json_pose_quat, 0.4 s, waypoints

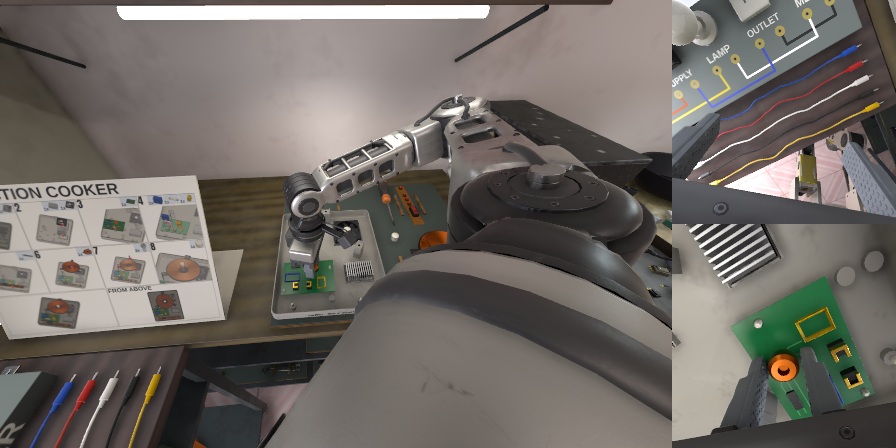R 320 -269 843, 0 0 -100, -46 89 0, 31. L 403 295 1081, 0 0 -100, 0 -100 0, 110. Base. Head -52 45. Camera 90 -64 1285, 44 -56 -71, -79 -62 0
{"right": {"position": [0.320, -0.269, 0.843], "rotation": [0.002, 0.238, -0.971, -0.001], "gripper": 0.031}, "left": {"position": [0.403, 0.295, 1.081], "rotation": [0.001, 1.000, 0.000, 0.000], "gripper": 0.110}, "base": [0.000, 0.000, 0.000], "head": [-0.908, 0.785]}

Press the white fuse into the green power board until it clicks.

{"right": {"position": [0.329, -0.276, 0.884], "rotation": [0.001, 0.285, -0.959, -0.001]}}
